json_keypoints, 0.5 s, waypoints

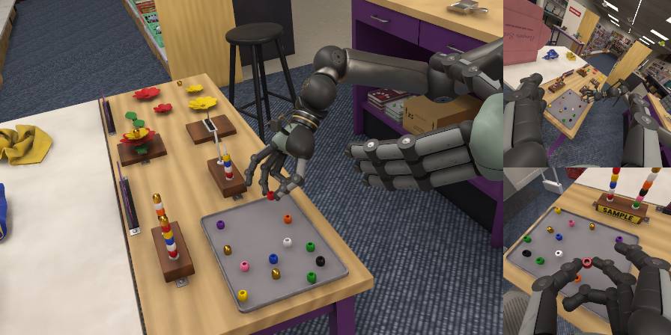R 667 -193 86, 46 61 -65, 81 -59 3, 12, tips 0 -16 145, 23 49 147, 0 14 148, -23 -22 98. L 475 172 433, 70 -70 -15, -60 -69 41, 126, tips 0 76 145, 23 -74 147, 0 -74 147, -23 -74 147. Base. Camera 571 630 668, 14 -84 -53, -99 -8 -12
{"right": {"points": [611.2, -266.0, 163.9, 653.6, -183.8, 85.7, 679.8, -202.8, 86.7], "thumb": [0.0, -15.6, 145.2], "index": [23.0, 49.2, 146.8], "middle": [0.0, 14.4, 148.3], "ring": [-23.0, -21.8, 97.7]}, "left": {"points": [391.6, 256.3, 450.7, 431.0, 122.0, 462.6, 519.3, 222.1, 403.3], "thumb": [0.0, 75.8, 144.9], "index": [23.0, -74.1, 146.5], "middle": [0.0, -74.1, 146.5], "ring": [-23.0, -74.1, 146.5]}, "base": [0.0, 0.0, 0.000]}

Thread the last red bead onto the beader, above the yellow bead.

{"right": {"points": [665.1, -333.0, 214.9, 730.0, -268.4, 136.7, 742.9, -283.7, 137.3], "thumb": [0.0, -10.3, 143.5], "index": [23.0, 49.3, 146.7], "middle": [0.0, 8.4, 146.4], "ring": [-23.0, -21.7, 97.5]}, "left": {"points": [391.7, 256.4, 450.7, 431.0, 122.1, 462.6, 519.4, 222.2, 403.3]}, "base": [0.1, 0.2, 0.000]}
